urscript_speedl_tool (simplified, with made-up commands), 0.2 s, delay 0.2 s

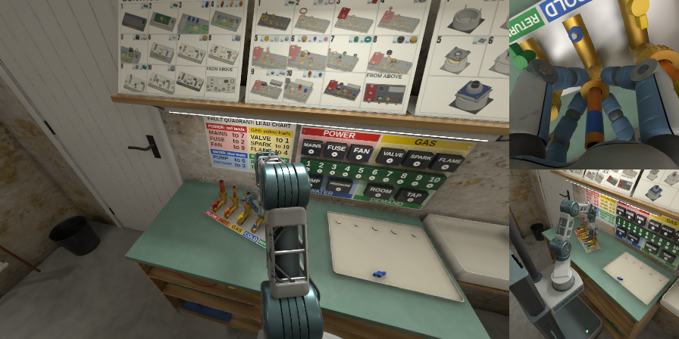R 36 649 537, 0 100 0, 16 0 99, 28, tips 0 -23 156, 24 0 157, 0 24 157, -23 0 157. Base. Camera 735, 0 61 79, 100 0 0

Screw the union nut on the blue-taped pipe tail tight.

speedl(in_tool([0.000, 0.000, 0.000, 0.00, 0.00, 0.00]), a=5)
rq_move(188)
set_thumb([0.000, -0.018, 0.003])
set_index([0.020, 0.000, 0.002])
set_middle([0.000, 0.012, 0.001])
set_ring([-0.021, 0.000, 0.001])
set_base([0.000, 0.000, 0.00])
